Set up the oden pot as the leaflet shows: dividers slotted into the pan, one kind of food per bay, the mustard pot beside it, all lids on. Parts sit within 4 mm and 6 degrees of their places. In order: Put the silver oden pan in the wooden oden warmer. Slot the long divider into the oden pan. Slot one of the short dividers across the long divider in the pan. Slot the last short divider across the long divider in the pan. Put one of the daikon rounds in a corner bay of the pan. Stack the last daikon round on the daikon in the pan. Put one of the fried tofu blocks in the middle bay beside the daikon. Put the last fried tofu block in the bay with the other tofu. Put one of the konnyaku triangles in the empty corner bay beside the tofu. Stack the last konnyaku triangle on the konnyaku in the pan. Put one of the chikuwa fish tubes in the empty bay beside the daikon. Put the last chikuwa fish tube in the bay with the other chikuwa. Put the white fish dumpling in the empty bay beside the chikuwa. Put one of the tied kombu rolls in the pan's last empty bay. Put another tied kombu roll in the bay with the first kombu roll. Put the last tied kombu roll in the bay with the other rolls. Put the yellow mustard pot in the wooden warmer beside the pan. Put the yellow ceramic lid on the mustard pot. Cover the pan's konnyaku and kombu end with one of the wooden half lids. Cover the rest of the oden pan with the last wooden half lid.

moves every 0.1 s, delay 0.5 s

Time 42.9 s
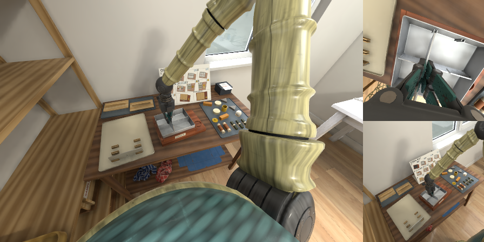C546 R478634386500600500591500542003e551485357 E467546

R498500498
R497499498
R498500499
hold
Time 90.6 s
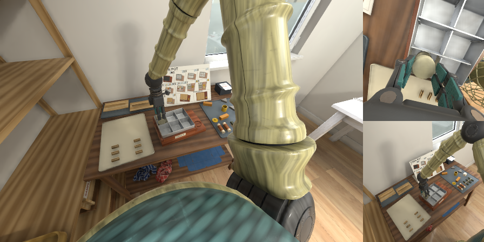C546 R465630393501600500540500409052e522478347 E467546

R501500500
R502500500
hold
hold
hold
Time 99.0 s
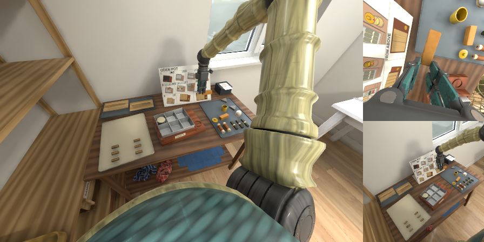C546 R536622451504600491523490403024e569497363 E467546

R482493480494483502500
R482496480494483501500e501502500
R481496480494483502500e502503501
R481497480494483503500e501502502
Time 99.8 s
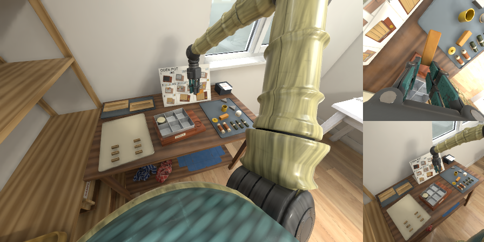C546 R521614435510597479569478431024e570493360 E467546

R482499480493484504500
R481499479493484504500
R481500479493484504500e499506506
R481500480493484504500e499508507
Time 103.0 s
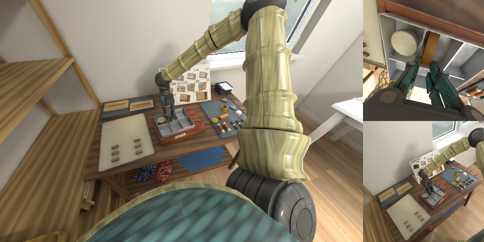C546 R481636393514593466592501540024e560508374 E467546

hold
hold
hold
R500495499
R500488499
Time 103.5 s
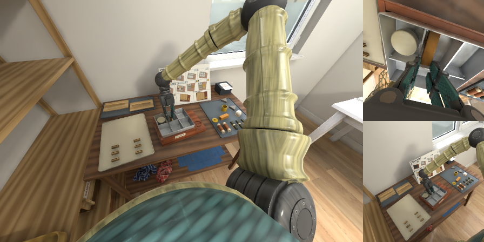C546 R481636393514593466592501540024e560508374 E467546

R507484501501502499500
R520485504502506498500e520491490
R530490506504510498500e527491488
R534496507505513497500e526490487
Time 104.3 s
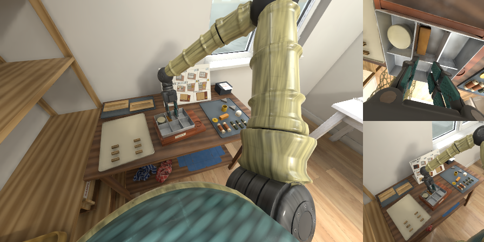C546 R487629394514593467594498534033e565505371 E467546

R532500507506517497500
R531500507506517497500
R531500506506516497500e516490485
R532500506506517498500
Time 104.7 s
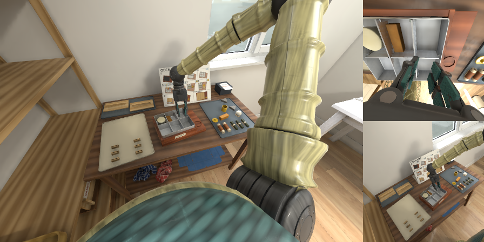C546 R502629397511596473599491511033e576500364 E467546

R532500506505517498500
R531500507505516498500e512491485
R530500507505516498500e512492486
R531500506505517499500e511491485
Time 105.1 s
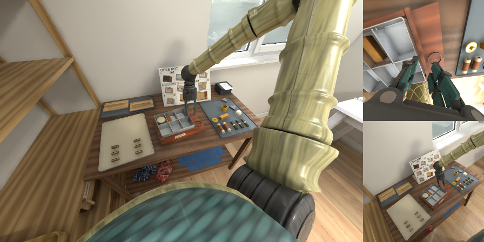C546 R516629400509597479598488484033e583495357 E467546

R532500506505517499500e510491485
R532500506505517499500e509492485
R531500506505517499500e508492486
R530500507505517500500
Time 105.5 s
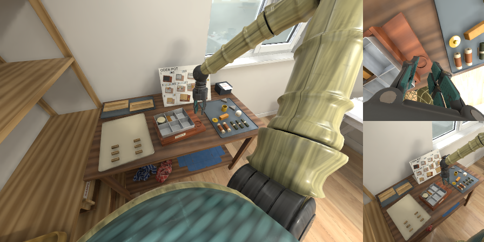C546 R531630403506599485590488458033e591492350 E467546

R531500507505517500500e499489488
R532500506504517500500e486483489
R533504506504515500500e479484494
R533510507504512501500e489494500
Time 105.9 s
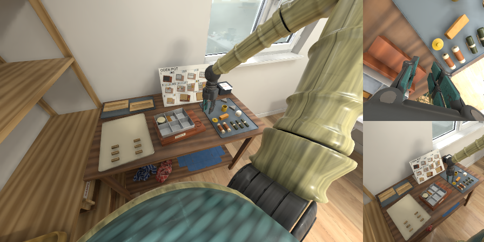C546 R545630406503600491576492435033e596489344 E467546

R527515506502509500500e500503505
R515516503501504500500e501507508
R504512501e498505507
R499504499e497502504
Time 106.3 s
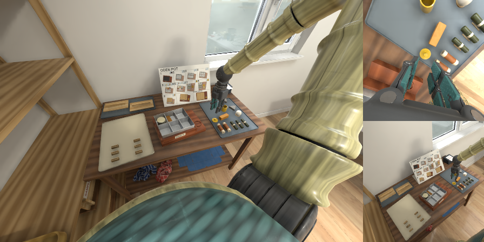C546 R559631408501600497556497417033e596484338 E467546

Re498500501
hold
R500500500
hold
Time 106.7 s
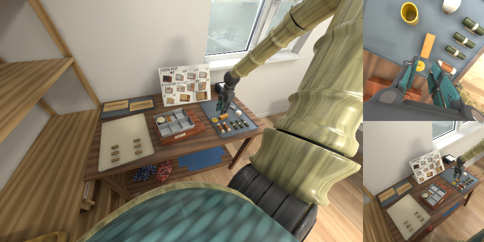C546 R569638410499600500547500412033e594484339 E467546

hold
R499500500
hold
hold
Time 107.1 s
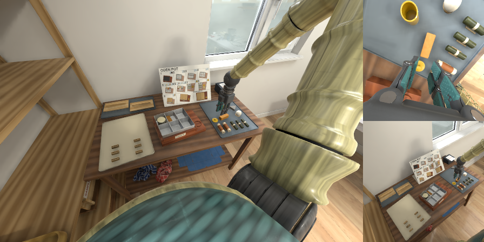C546 R569638410500600500547500412033e594485341 E467546

R500500500
hold
R500501499500500500505
R500509499
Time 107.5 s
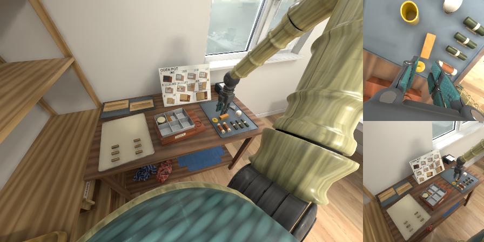C546 R569638411500600500547500412033e594485341 E467546

R499518500
R499525500500501499500e494512517
R499527500
R500521499
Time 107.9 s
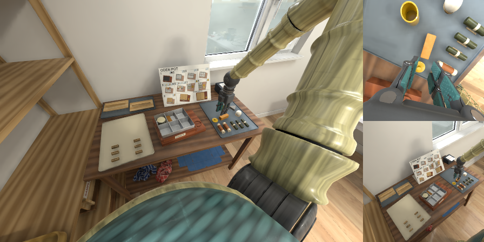C546 R569638411500600500547500412033e594485341 E467546

R500513499
R499506499
hold
hold
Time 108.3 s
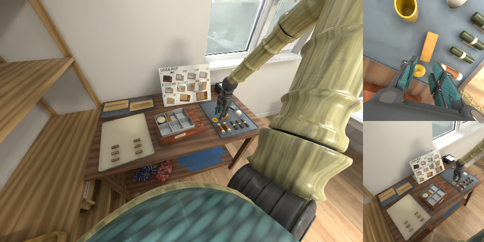C546 R569647411501600500547499412038e592489346 E467546

hold
hold
hold
R500498499
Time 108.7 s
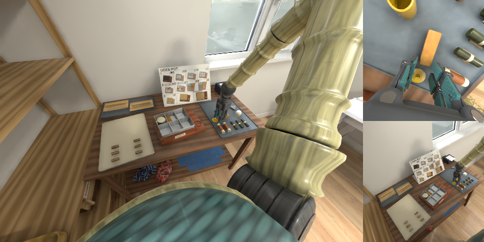C546 R569653411501600500547500412038e590492351 E467546

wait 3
R499500499500500500484
hold
hold
R500499500
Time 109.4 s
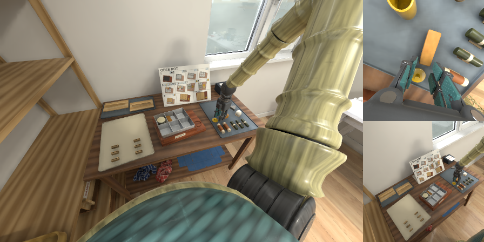C546 R569652411501600500547500412038e590492351 E467546

R500498500
R500491500
R499481499500499500500
R498468499500497500500e509485479
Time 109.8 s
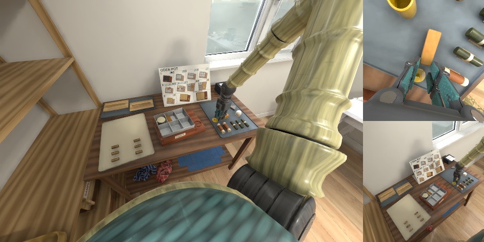C546 R569652410500600500547500412027e590492351 E467546

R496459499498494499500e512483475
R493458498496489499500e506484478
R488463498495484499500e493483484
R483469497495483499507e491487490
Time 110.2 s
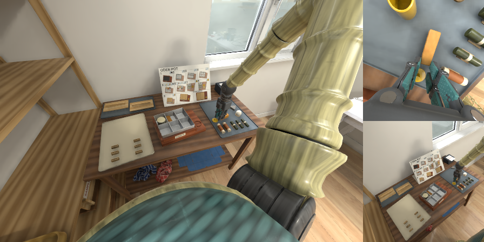C546 R569651410500600500547500412024e590491350 E467546

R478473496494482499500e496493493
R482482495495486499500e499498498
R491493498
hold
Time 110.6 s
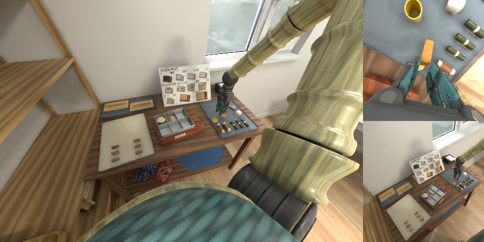C546 R567635410501600497555497417025e593484340 E467546

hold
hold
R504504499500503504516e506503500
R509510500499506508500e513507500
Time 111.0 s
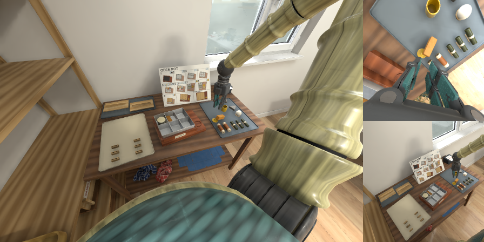C546 R560624409504600491573491432022e591480337 E467546

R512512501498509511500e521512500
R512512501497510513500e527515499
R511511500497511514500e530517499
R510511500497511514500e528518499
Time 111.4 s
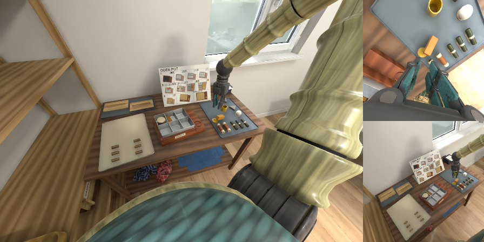C546 R559623408504599490575490434022e591480337 E467546

R510510500497508511500e520515501
R509510499497506508500e512512503
R505505500498503504500e505506502
hold
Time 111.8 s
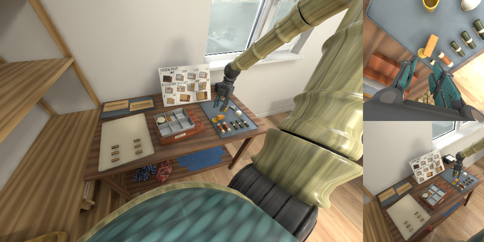C546 R563628409490599488568498427038e599485336 E467546

R499499499
hold
R499501499
R496508499498500498500e484498512
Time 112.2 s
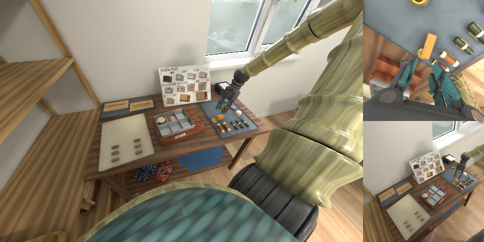C546 R568633409469594486556506417038e608491337 E467546

R492516499496499496500e469498523
R489522498496499496500e472503525
R489524496497499497500
R493519495
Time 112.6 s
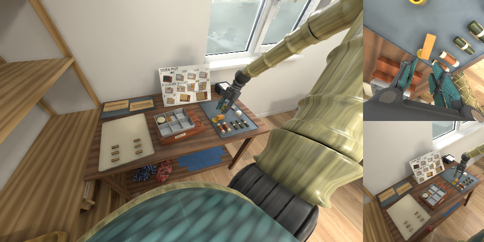C546 R569634409468594486555506417038e609492337 E467546

R496513497
R498505498
hold
R499499499
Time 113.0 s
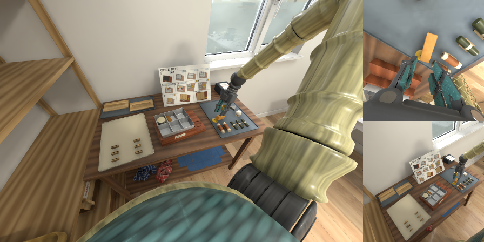C546 R566639408471594481556501417038e599492345 E467546

hold
hold
hold
R500499499500500500484
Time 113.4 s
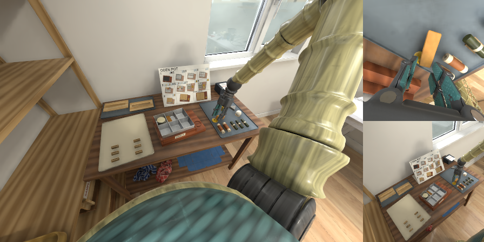C546 R564647407473594479557498418038e597495349 E467546

hold
hold
hold
R499495500
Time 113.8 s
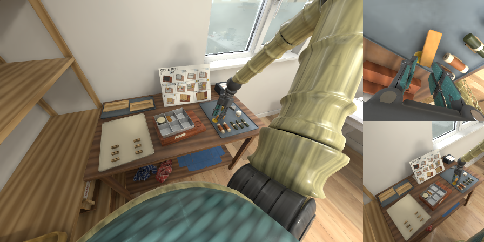C546 R563647407473594480557498418038e597495350 E467546

R499487500
R499477499500499500500
R498466499501496499500
R494462498501492499500e493479481
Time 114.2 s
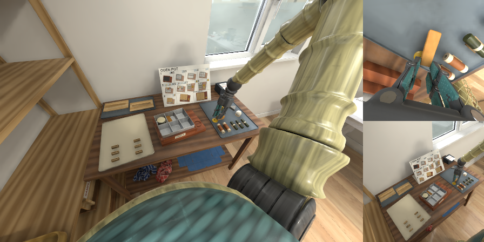C546 R564647407473594480557498418024e597495350 E467546

R489463498500488498500e492482484
R486469498500485498500e488485490
R481475497500483498500
R476480496499483499500
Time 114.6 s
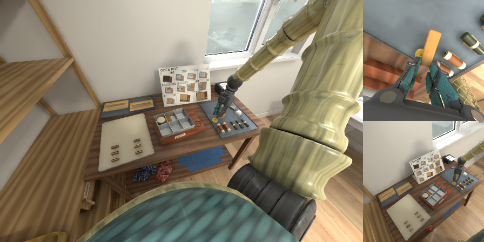C546 R563643407473594479557498418024e596492346 E467546

R473486495499484499500
R471491495499484499500
R469495495499483499500e484500508
R469498495498484499500
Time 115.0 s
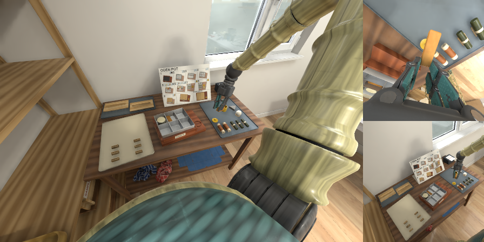C546 R560626406479595477570498429024e592483340 E467546

R470500495498484500500
R469501495497484501500
R469501495497484500500
R469501495497484500500
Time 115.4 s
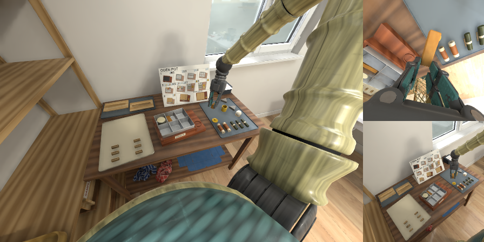C546 R550620405487595472584496446024e584480340 E467546

R468501494497484501500
R469501494496484501500e485508514
R469501495496484501500
R469501495496485501500
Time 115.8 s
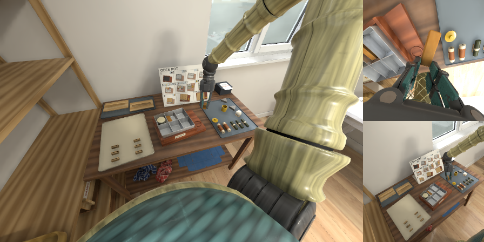C546 R536619403496594467595494470024e576481345 E467546

R469501495495485502500
R469501494495485502500
R469501495494485502500
R466501495494486502500
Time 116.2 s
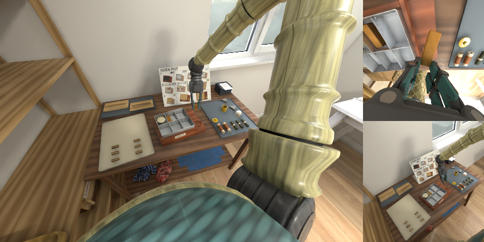C546 R520620400506592461600493498024e567483352 E467546

R464501494496489501500e477510512
R468501494497493501500e480508508
R477501496499497501500e484505504
R487500498500499501500
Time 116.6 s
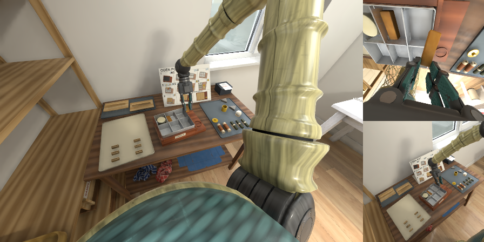C546 R507620398514589457597496522024e557487357 E467546

R495500498
R499500499
hold
hold
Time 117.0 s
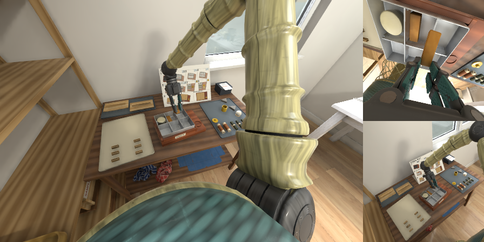C546 R492621396520586454592500539024e547491362 E467546

R499508500
R499517501
R499525502
R499527502500500499500
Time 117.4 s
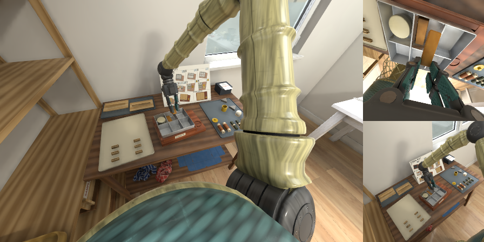C546 R488621396520586454592500540024e544491363 E467546

R499522501
R499514500
R499506500
hold
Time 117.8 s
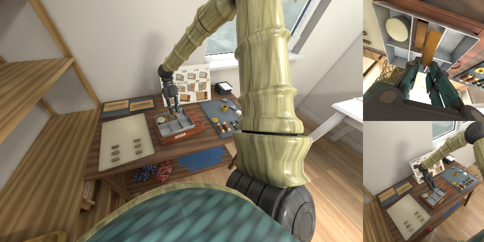C546 R488626396520586454592500540024e543493364 E467546

hold
R500500500500500500509
hold
hold
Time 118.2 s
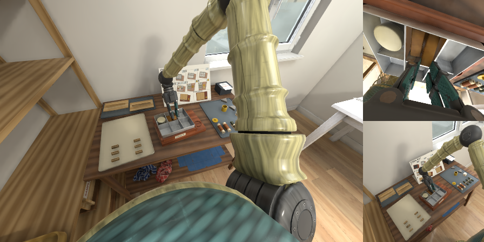C546 R488635397521586453592500540024e539498368 E467546

hold
R500498499
R499495500503500502500e508495497
R498492502507500504500
R498493505511500505500
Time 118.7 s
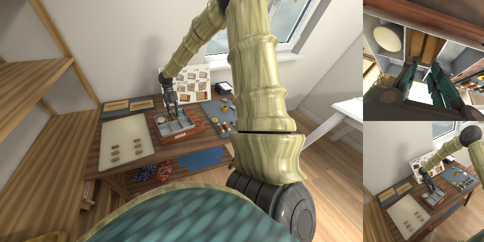C546 R488635397521586454592500540033e539499369 E467546

R497497507514500506500
R496500508515500506500
R496501508515501506500
R496501508515500507500
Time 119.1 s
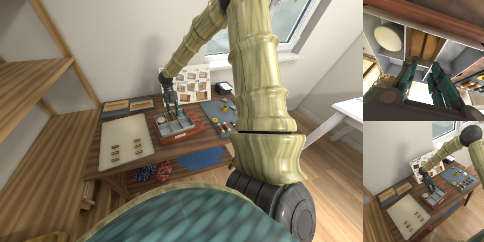C546 R488634397520587455592500540033e540498368 E467546

R496501508515500507500e502486487
R496501508513500506500
R496501508511500505500
R498501504506500503500
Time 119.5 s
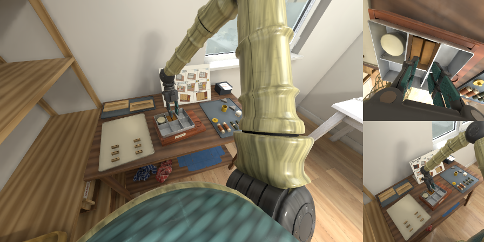C546 R486633400512596473592500540033e543491362 E467546

R499500501502500501500
hold
hold
R503492500500500500528
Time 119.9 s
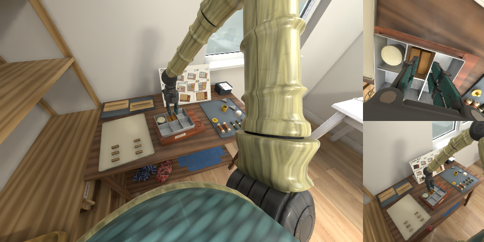C546 R484634404502600494592500540033e543485357 E467546

R508486502
R522487506
R535493511500499500500
R544497515500498500500e538503499
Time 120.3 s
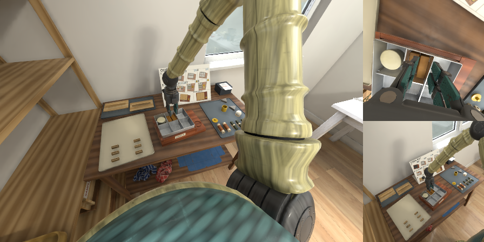C546 R484634405499600500592501540033e542483355 E467546

R549500517500498499500e540506500
R550500517500498499500e539507499
R550500516500497499500e539507497
R550500516e538507496
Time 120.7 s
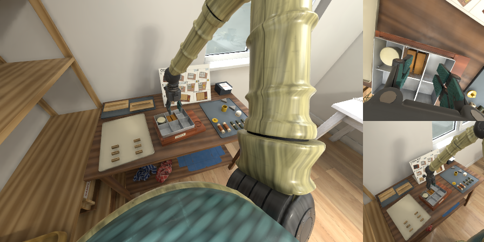C546 R489630407499600500592500540061e547481353 E467546

R550501516501498500500e537509496
R550501517501497500500e535509495
R550500517500497499500e534510495
R549500516500498499500e533512494
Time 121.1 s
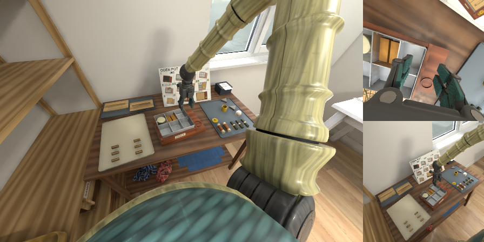C546 R507629413499600500591501542061e565484352 E467546

R550500517500498499500e532512493
R551500516500498499500e531513494
R550500517501497499500e529512493
R549500517501497499500e527513494
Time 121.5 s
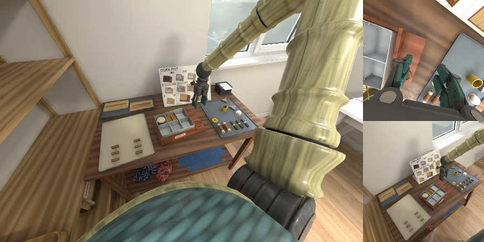C546 R533630421499600500589501546061e583488350 E467546

R550500517500498499500e523513495
R550500517500498499500e508504497
R550500516501498499500e493496501
R549498517501498499500e488494504
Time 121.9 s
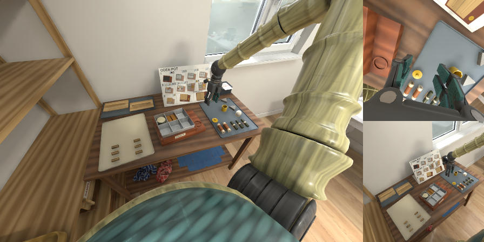C546 R555630428499600500587501549061e599494347 E467546

R548499516500498499500e492500507
R544505514500498499500e498507509
R538511512501499499500e506514508
R524515508e508515507
